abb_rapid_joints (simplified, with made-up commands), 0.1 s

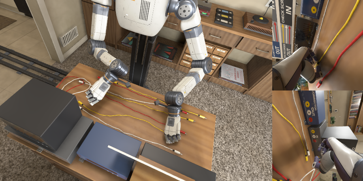R joints 24 1 -49 96 -35 -99 14, 531 -74 885, 11 -67 -74, 99 17 0, 10, tips 18 29 106, 18 64 108, 6 44 74, -10 40 66, -22 39 60. L joints 3 38 -17 101 -3 -61 10, 526 407 800, 9 55 -83, -99 15 0, 9, tips 18 -30 106, 18 -64 108, 6 -44 74, -10 -40 66, -22 -39 60. Torso joints 750. Camera 900 251 1572, -60 -15 -79, -36 93 10
T_ROB_R: MoveAbsJ [24.1,0.9,-49.1,96.0,-34.7,-98.7,14.1], v10, fine, tool0;
T_ROB_R: g_MoveTo 9.7;
T_ROB_R: Set_thumb [17.9,29.4,106.0];
T_ROB_R: Set_index [17.9,64.3,107.7];
T_ROB_R: Set_middle [6.3,43.9,74.1];
T_ROB_R: Set_ring [-9.8,40.1,66.3];
T_ROB_R: Set_little [-21.6,38.8,59.6];
T_ROB_L: MoveAbsJ [3.0,37.7,-17.3,101.1,-3.2,-61.0,10.2], v10, fine, tool0;
T_ROB_L: g_MoveTo 9.3;
T_ROB_L: Set_thumb [17.5,-29.7,106.2];
T_ROB_L: Set_index [17.9,-64.4,107.7];
T_ROB_L: Set_middle [6.0,-43.6,74.0];
T_ROB_L: Set_ring [-9.7,-40.3,65.8];
T_ROB_L: Set_little [-21.6,-39.4,59.7];
Set_torso [750.2];

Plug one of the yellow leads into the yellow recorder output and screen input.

T_ROB_R: g_MoveTo 10.0;
T_ROB_R: Set_thumb [17.8,29.3,105.9];
T_ROB_R: Set_index [18.0,64.2,107.6];
T_ROB_R: Set_middle [6.2,43.9,74.2];
T_ROB_R: Set_ring [-9.8,40.1,66.4];
T_ROB_R: Set_little [-21.4,38.9,59.4];
T_ROB_L: MoveAbsJ [2.9,37.6,-17.3,101.0,-3.2,-60.8,10.3], v10, fine, tool0;
T_ROB_L: g_MoveTo 8.4;
T_ROB_L: Set_thumb [17.5,-32.1,106.2];
T_ROB_L: Set_index [17.8,-61.9,107.6];
T_ROB_L: Set_middle [5.9,-43.6,73.9];
T_ROB_L: Set_ring [-9.7,-39.9,65.4];
T_ROB_L: Set_little [-21.4,-39.5,59.1];
